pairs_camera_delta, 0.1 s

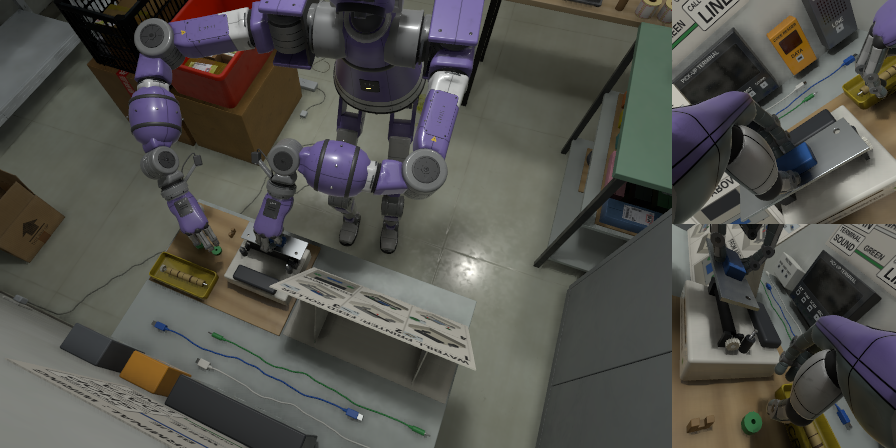R -324 36 1106, 16 61 78, 46 65 -60, 30, tips 14 24 124, 23 69 125, 6 69 125, -10 40 66. L -153 33 1040, 4 50 86, 39 -80 45, 18, tips 15 -29 124, 24 -62 125, 7 -62 125, -10 -43 55. Base. Camera 1086, -6 -45 -89

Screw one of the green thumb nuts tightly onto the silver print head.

R: position x=-7 y=+6 z=+9 rotation rx=+3.5 ry=-2.8 rz=-1.7 grip=-1 thumb thumb_x=+0 thumb_y=+0 thumb_z=+0 index index_x=+0 index_y=+0 index_z=+0 middle middle_x=+0 middle_y=+0 middle_z=+0 ring ring_x=+0 ring_y=+0 ring_z=+0 | L: position x=-22 y=+16 z=+5 rotation rx=-0.3 ry=-0.2 rz=+0.1 grip=-15 thumb thumb_x=+2 thumb_y=-25 thumb_z=-9 index index_x=-2 index_y=+12 index_z=-5 middle middle_x=-1 middle_y=+13 middle_z=-6 ring ring_x=+0 ring_y=+0 ring_z=+0 | base forward=+0 left=+0 turn_left=+0.0
